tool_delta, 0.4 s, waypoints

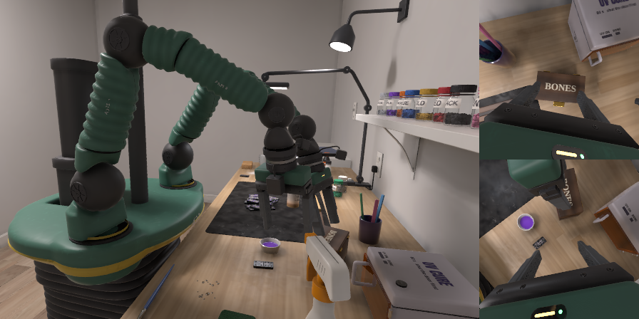R 113 275 595, 15 98 11, 83 -7 -55, 87. L 236 313 696, 27 94 -20, -63 1 -77, 87. Base. Camera 407, 0 20 98, 100 -2 0

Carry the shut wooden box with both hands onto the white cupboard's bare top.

R521517518500500500500 L503483501491495546500 B501500500
